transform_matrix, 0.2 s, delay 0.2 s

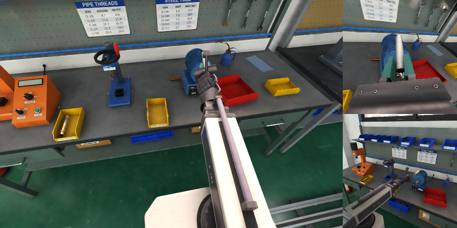R 651 -122 284, 95 -29 -11, -23 -91 34, 20. Base. Camera 31 156 712, 64 -11 -76, -18 -98 0
matrix: 0.199 -0.233 0.952 0.651 0.294 -0.912 -0.285 -0.122 0.935 0.337 -0.113 0.284; gripper: 0.020
base: 0.000 0.000 0.000

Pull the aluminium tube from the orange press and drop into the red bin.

matrix: 0.245 -0.436 0.866 0.660 0.162 -0.862 -0.480 -0.248 0.956 0.258 -0.141 0.280; gripper: 0.000
